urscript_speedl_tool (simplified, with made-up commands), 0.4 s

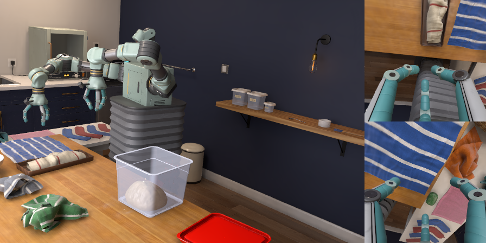R -733 569 1941, 0 100 0, -65 0 76, 113, tips 0 -65 147, 56 32 147, -56 32 146. L -379 417 1730, 1 100 0, -99 0 14, 30, tips 0 23 147, 20 -11 147, -20 -12 147. Base. Camera 1579, 2 25 97, 100 -9 0

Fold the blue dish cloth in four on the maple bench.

right: speedl(in_tool([-0.004, -0.010, 0.013, -0.02, -0.03, 0.16]), a=5)
right: rq_move(73)
right: set_thumb([0.000, 0.018, 0.000])
right: set_index([-0.015, -0.008, 0.001])
right: set_middle([0.014, -0.007, 0.001])
left: speedl(in_tool([-0.020, 0.087, 0.074, 0.01, -0.03, 0.08]), a=5)
left: rq_move(193)
left: set_thumb([0.000, 0.006, 0.000])
left: set_index([0.007, -0.004, 0.001])
left: set_middle([-0.005, -0.002, 0.000])
set_base([0.000, 0.000, 0.000])
